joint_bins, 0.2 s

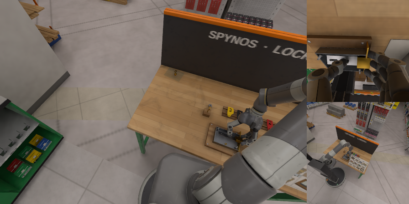R joints 38 50 14 104 -39 65 71, 421 -210 912, -43 9 -90, -14 -99 -3, 65, tips 0 -43 175, 30 34 177, 0 46 178, -30 31 177. Torso joints 880. Base. Head 17 58. Camera 7 177 1735, 51 16 -84, 29 -96 0

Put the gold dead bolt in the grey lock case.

128 127 128 128 128 128 128 84 128 128 128 128 128 128 128 128 128 128 128 128 128 128 128 128 128 128
